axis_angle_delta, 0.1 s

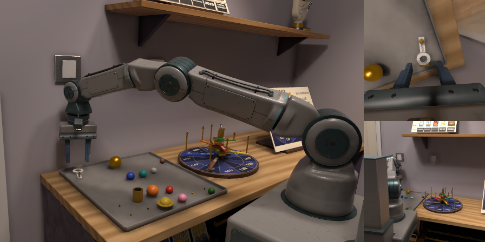R 749 218 58, 5 0 -100, 42 91 2, 49. Base. Camera -127 722 423, 64 -74 -22, -75 -66 6

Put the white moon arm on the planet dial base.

position: -0.2 0.1 -2.8; rotation: -0.19 0.90 0.40 0.1
base: 0.0 0.0 0.0
